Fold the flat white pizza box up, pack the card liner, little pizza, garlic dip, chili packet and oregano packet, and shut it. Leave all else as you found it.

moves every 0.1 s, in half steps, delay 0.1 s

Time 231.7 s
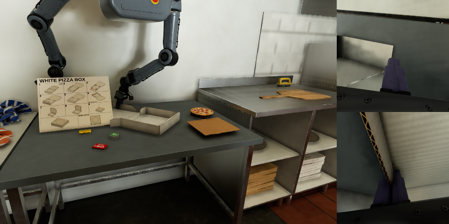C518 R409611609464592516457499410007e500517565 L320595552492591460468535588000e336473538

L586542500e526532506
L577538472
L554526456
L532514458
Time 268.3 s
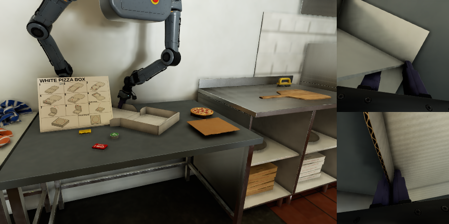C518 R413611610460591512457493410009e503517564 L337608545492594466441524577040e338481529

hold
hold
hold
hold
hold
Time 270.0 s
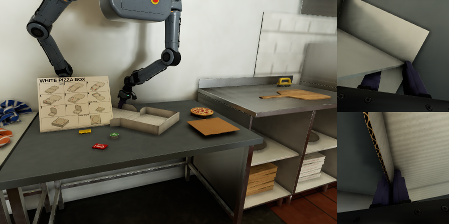C518 R413611610460591512457493410009e503517564 L337608545492594465441524577040e338481529

hold
hold
hold
hold
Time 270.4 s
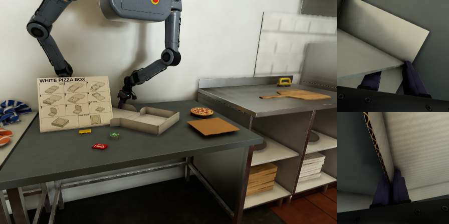C518 R413611610460591512457493410009e503517564 L337608545492594465441523577040e338481529

hold
hold
hold
hold
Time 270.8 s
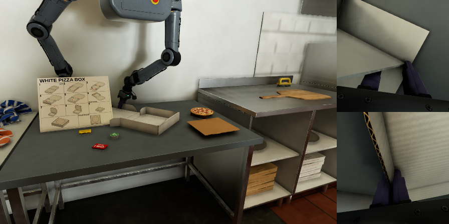C518 R413611610460591512457493410009e503517564 L337608545492594465441524577040e338481529

hold
L459500452
L457500451
R545510538
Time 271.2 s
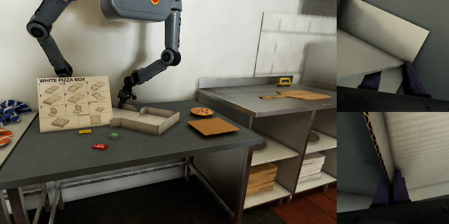C518 R413611610460591512457493410009e503517564 L337608545492594466441523577040e337481529

L457502451
R545510538
R546508536 L455502450
hold
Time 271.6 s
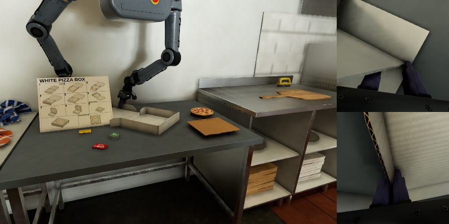C518 R413611610460591512457493410009e503517564 L337608545492594466441523577040e337481528

R545510538 L455502450
R545510538 L455502450
L453502449
R546510539
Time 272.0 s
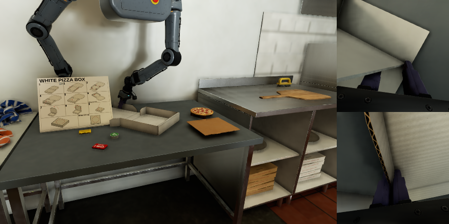C518 R413611610460591512457493410009e504517563 L337608545493594466441523577040e337481528

R547510538
hold
hold
hold
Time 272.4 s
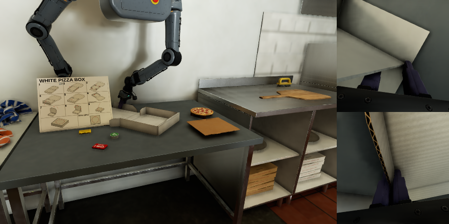C518 R414611609460591512457493410009e504517563 L337608544493594466440524577040e337481528

hold
hold
hold
hold
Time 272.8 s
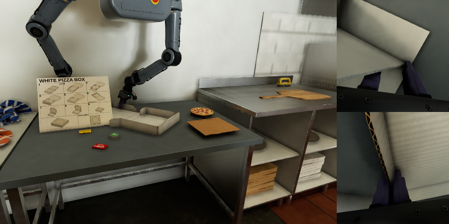C518 R414611609460591512457493410009e504517563 L337608544493594466440524577040e337481528

hold
hold
hold
hold
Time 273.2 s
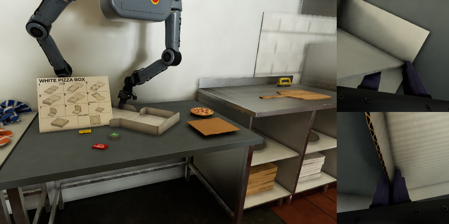C518 R414611609460591512457493410009e504517563 L337608544493594466440524577040e337481528

hold
hold
hold
hold
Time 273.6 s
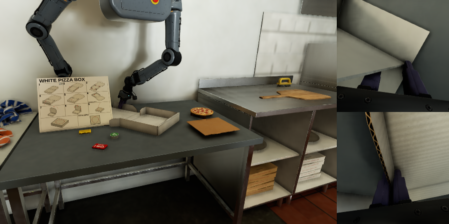C518 R414611609460591512457493410009e504517563 L337608544493594466440524577040e337481528

hold
hold
hold
hold
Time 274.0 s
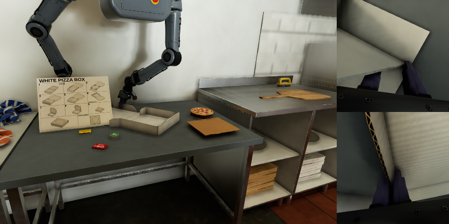C518 R413611609460591512457493410009e504517563 L337608544493594466440524577040e337481528

hold
hold
hold
hold
